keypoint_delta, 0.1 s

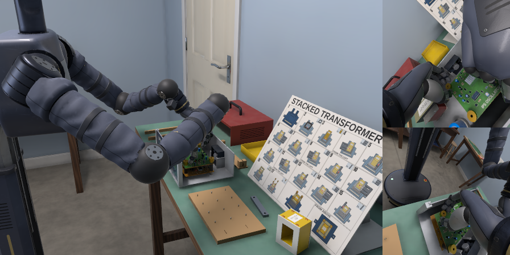R -26 505 999, 0 100 1, -86 0 52, 18, tips 14 30 124, 23 63 125, 6 63 124, -10 41 61, -21 40 56. L 18 505 1128, 0 100 -1, -100 0 2, 19, tips 15 -30 124, 24 -64 126, 6 -64 125, -10 -40 62, -22 -39 56. Base. Camera 1397, -1 37 93, 100 2 0

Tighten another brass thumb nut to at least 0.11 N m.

R499501499505499498495499499t499501500i500502500m500501501r500500502l500500501 L500501500499499500499500504t500500500i500501500m500500500r500500502l500500502 B500500500
